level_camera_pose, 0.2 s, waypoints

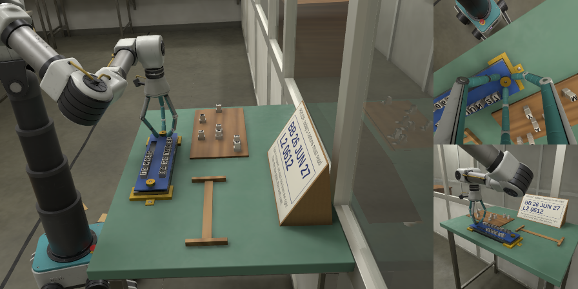R -216 637 1190, 0 100 0, 86 0 50, 31, tips 0 -21 199, 19 10 200, -19 11 200. Base. Camera 680, -3 50 86, 100 5 0
R446659548500600500586500550031t500500500i500500500m500500500 B500500500

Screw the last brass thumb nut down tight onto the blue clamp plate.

R446659548500600500543500590030
